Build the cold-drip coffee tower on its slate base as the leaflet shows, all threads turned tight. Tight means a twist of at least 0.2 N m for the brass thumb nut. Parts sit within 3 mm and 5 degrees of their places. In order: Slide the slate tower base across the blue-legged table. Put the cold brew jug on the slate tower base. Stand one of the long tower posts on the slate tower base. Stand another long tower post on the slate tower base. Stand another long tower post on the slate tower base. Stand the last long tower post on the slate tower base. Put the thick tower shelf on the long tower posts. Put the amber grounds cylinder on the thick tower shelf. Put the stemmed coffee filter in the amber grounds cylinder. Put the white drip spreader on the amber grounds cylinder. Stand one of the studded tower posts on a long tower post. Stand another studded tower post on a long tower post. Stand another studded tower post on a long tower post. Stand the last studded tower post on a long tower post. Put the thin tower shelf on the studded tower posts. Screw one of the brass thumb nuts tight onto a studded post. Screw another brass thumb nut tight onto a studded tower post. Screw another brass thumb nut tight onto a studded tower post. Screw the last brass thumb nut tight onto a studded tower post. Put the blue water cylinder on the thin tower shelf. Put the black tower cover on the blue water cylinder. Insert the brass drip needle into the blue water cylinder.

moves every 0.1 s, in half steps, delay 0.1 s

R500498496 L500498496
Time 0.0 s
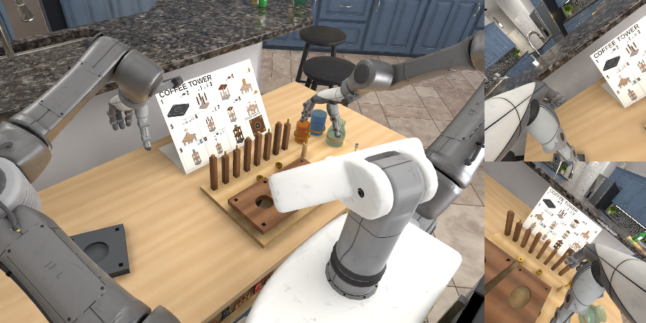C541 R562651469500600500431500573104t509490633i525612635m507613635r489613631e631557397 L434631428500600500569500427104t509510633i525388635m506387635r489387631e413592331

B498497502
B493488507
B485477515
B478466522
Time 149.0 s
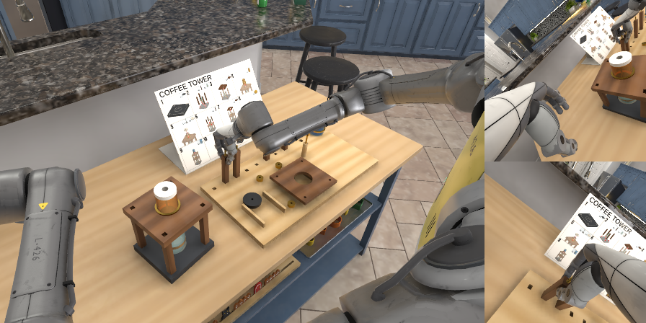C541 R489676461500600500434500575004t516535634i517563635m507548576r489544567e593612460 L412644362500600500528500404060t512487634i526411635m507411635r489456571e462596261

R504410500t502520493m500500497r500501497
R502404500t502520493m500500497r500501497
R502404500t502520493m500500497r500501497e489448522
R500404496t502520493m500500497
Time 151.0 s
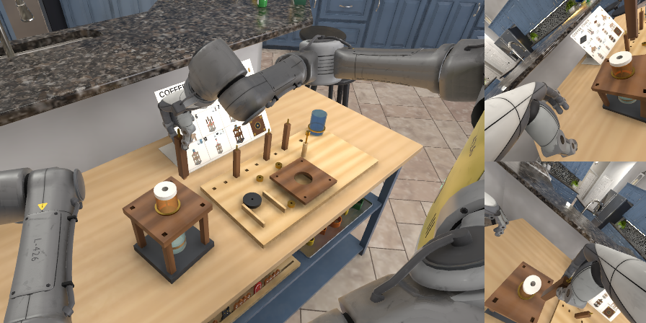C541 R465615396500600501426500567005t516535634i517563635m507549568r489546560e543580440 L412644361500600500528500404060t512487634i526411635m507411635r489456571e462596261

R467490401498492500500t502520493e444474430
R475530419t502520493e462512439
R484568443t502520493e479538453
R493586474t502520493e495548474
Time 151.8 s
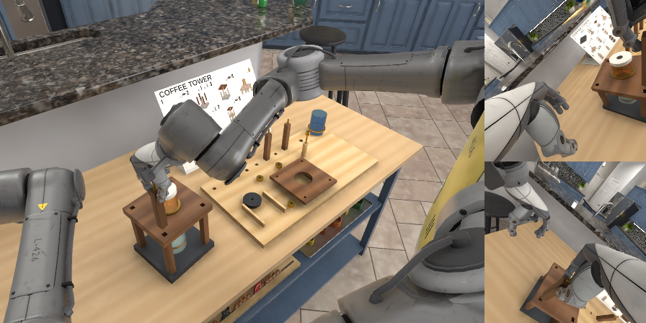C541 R457633375501600500424501565005t516535634i517563635m507549568r489546560e535588425 L412643362500600500528500404060t512487634i526411635m507411635r489456571e462596261

R504506500t502520493e502506500
Rt502520493e500498500
Rt502520493i501480492
Rt502520493
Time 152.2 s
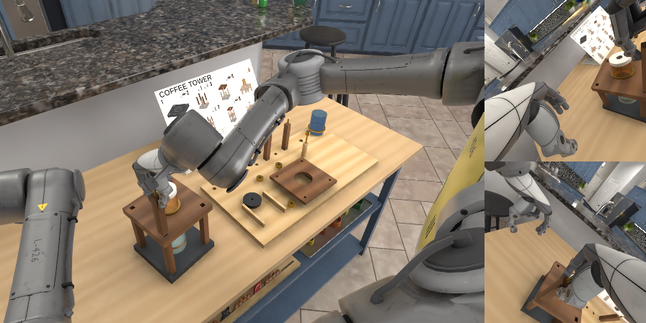C541 R457635374500600500424500565004t516536634i520564636m507549568r489546560e536588426 L412643361500600500528500404060t512487634i526411635m507411635r489456571e463596261

Rt502520493
Rt502520493
Rt502520493
Rt502520493
Rt502520493
Rt502520493
Rt502520493
Rt502520493
R504500500t502520493
R504506500502504502500t502520493
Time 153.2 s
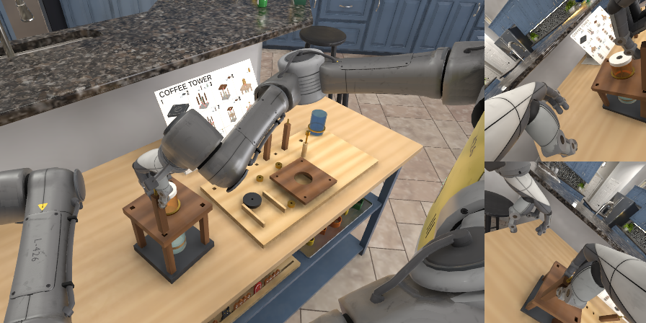C541 R457635375500600500424500565004t516535634i517564635m507549568r489546560e536588426 L412644361500600500528500404060t512487634i526411635m507411635r489456571e462596261

R506508500504506504500t502520493
R506508500t502520493
R504508500502502502500t502520493
R502508502t502520493
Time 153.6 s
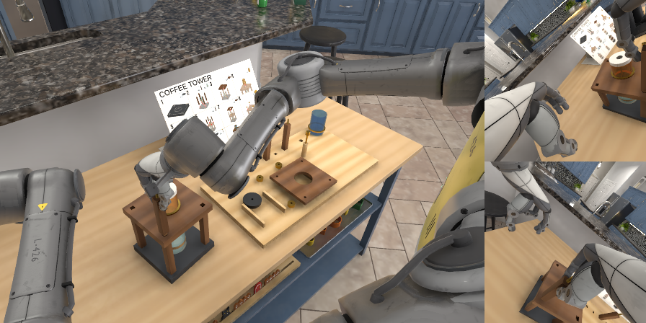C541 R457637375498600502426497567004t516535634i517564635m507549568r489546560e536590425 L412644361500600500528500404060t512487634i526411635m507411635r489456571e462596261

R504506502t502520493
R504506500t502520493
R504508500t502520493
R504508500t502520493
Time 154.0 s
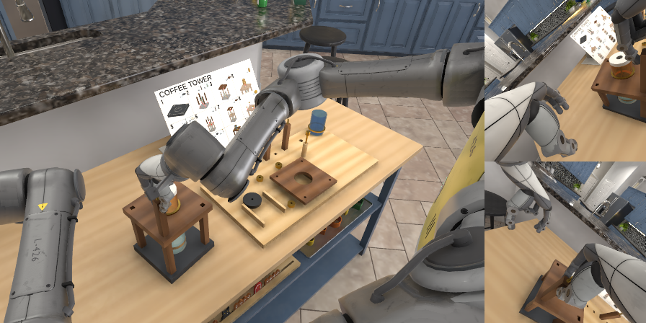C541 R457639375498600502426497567004t516535634i517564635m507549568r489546560e536591424 L412644361500600500528500404060t512487634i526411635m507411635r489456571e462596261

R504508500t502520493
Rt502520493
R502498500t502520493
Rt502520493
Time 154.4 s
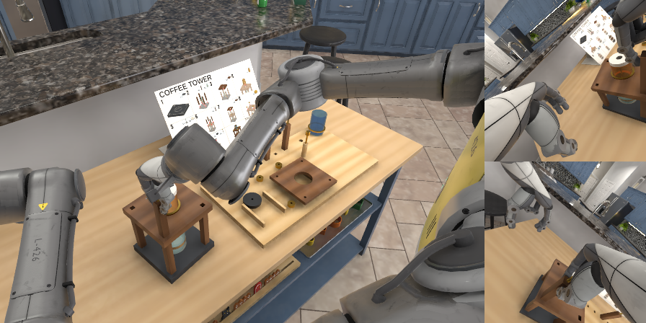C541 R457639375498600502426497567004t516536634i517564635m507549568r489546560e536591424 L412643361500600500528500404060t512487634i526411635m507411635r489456571e462596261

Rt502520493
Rt502520493
Rt502520493
Rt502520493
Rt502519494i503481493
R504498502t501509497i502491497
Rt500499500i500499500
R504496500i500501500
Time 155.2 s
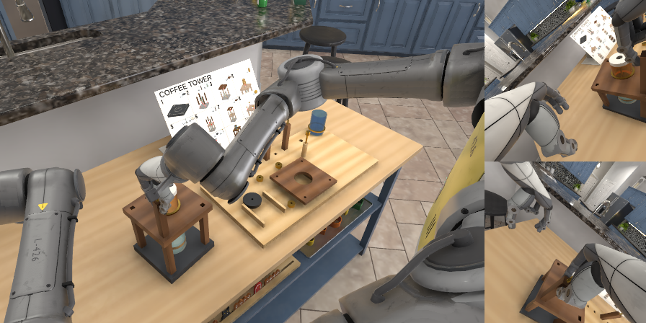C541 R457639375498600502426497567005t516535634i517564635m507549568r489546560e536591424 L412644361500600500528500404060t512487634i526411635m507411635r489456571e462596261

hold
Rt500500499i500501500
Rt500499500i500501500
R504482500t499495500i499506499m500500501r500499501
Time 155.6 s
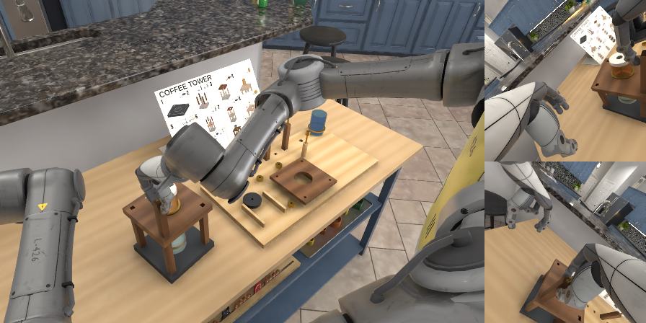C541 R457639375498600502426497567008t516533633i517566636m507549568r489546560e536591424 L412644361500600500528500404060t512487634i526411635m507411635r489456571e462596261

R504458500t499493500i499507499m500499505r500498505
R506436506t499495500i499506500m500499504r500499506
R508420512t500499501i500502501m500499507r500499506
R517426533t500500501i500502501m499501505r500499506e507462530
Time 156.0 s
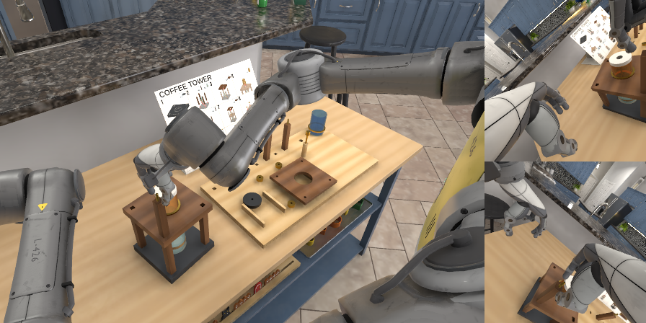C541 R457628376498600502426497567017t515527634i516574635m507547573r489545566e535586426 L412644361500600500528500404060t512487634i526411635m507411635r489456571e462596261

R528450559498502500500i500501500m499501504e524474551
R537482581498504498500m500500502r500499503e542492565
R543508595500504498500m500500502e554508570
R545524599500504498500m500500502r500500501e562514570
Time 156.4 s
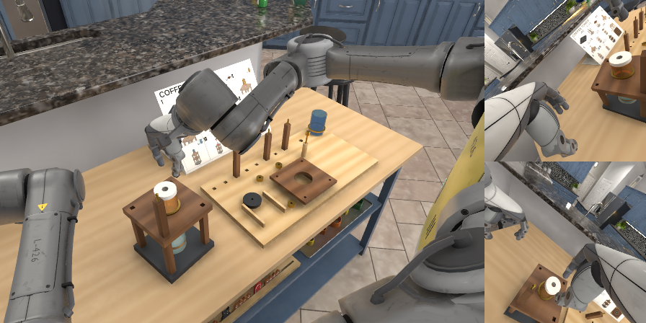C541 R464622391498600501427498569018t515527635i516575636m507548577r489543571e544583439 L412644362500600500528500404060t512487634i526411635m507411635r489456571e462596261

R547532600m500500502e568514568
R547532598500504498500
R547530598500504500500m500500502
R545530597500504500500m500499501
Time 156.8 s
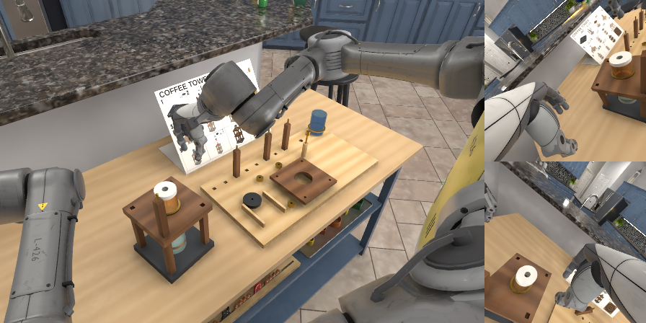C541 R473629412499600501429498570018t515527635i516575636m507548579r489543571e559587453 L412644361500600500528500404060t512487634i526411635m507411635r489456571e463596261

R545532599500504498500e576506550
R545532601500504498500e577502546
R547530600500504500500e579502543
R547530598500504500500e577502536
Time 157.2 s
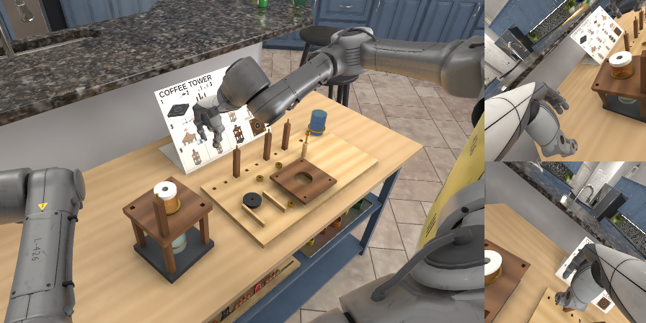C541 R482636433499600501431499572017t515527635i516575636m507547580r489543571e576588464 L412644361500600500528500404060t512487634i526411635m507411635r489456571e463596261

R547530598500504500500e577500532
R545530599498504500500e571500526
R545532597498504500500e569500522
R543542593500504500500e562504516
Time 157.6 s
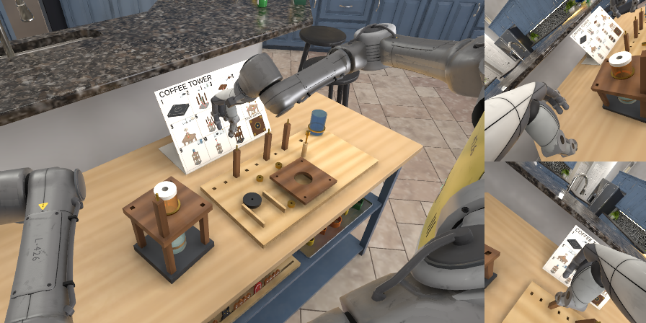C541 R492643454500600500433500574017t515527635i516575636m507547580r489543571e592587470 L412643362500600500528500404060t512487634i526411635m507411635r489456571e463596261

R539556583500504500500
R530568563
R519572537
R509564516
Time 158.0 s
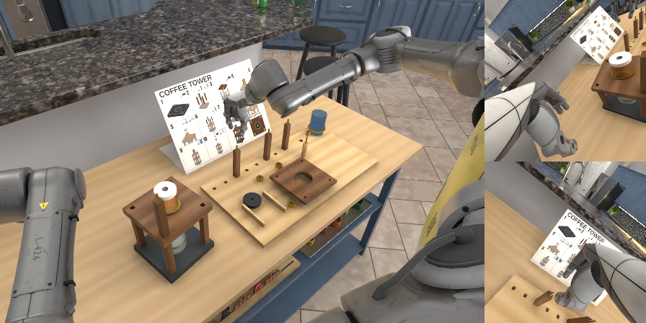C541 R498657468501600499434501575017t515527635i516575636m507547580r489543571e601592470 L412643362500600500528500404060t512487634i526411635m507411635r489456571e463596261

R504548504
R502528498
hold
hold
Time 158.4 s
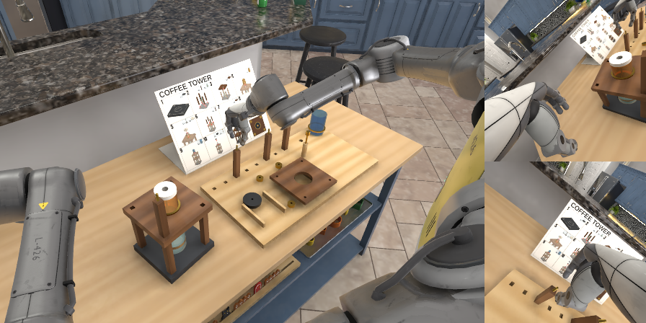C541 R498664469500600500434501575017t515527635i516575636m507547580r489543571e601596469 L412643362500600500528500404060t512487634i526411635m507411635r489456571e463596261

hold
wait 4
R502518500e492508496
R502540500e490518492
R502552500e490528488
